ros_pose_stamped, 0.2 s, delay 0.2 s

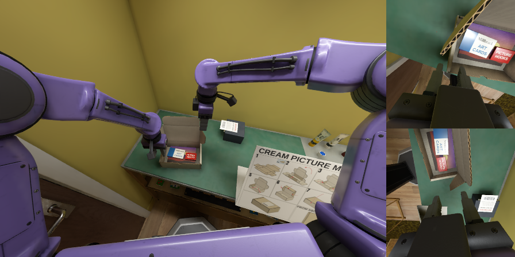R 485 -82 1118, -1 3 -100, 99 -14 -2, 44. L 447 126 968, 0 0 -100, -14 -99 0, 33. Base. Head -5 50. Camera 127 -8 1517, 64 -6 -77, -9 -100 0
right_pose: {position: {x: 0.4848, y: -0.0816, z: 1.1178}, orientation: {x: -0.755, y: -0.655, z: -0.004, w: 0.014}}
right_gripper: {position: 0.0440}
left_pose: {position: {x: 0.4470, y: 0.1264, z: 0.9678}, orientation: {x: -0.998, y: 0.069, z: 0.002, w: 0.000}}
left_gripper: {position: 0.0330}
base: {forward: 0.0000, left: 0.0000, turn_left: 0.000}
head: {pan: -0.087, tilt: 0.873}

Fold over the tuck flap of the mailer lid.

right_pose: {position: {x: 0.5336, y: -0.0377, z: 1.1329}, orientation: {x: -0.755, y: -0.655, z: 0.005, w: 0.012}}
left_pose: {position: {x: 0.4436, y: 0.1283, z: 0.9220}, orientation: {x: -0.997, y: 0.072, z: 0.001, w: 0.001}}
left_gripper: {position: 0.0342}
